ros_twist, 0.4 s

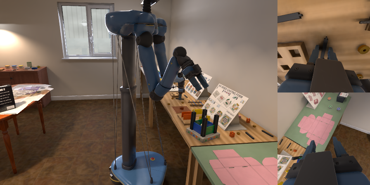R 463 -436 1257, 61 -35 -71, -50 -87 0, 60. L 276 600 812, -1 0 -100, 11 -99 0, 32. Base. Camera 429 -1400 1523, -29 90 -31, 95 31 1

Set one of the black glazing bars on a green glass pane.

right_twist: {linear: {x: 0.000, y: 0.000, z: 0.000}, angular: {x: 0.00, y: 0.00, z: 0.00}}
right_gripper: {position: 0.060}
left_twist: {linear: {x: 0.000, y: 0.000, z: -0.004}, angular: {x: -0.02, y: -0.01, z: 0.00}}
left_gripper: {position: 0.000}
cmd_vel: {linear: {x: 0.000, y: 0.000}, angular: {z: 0.000}}
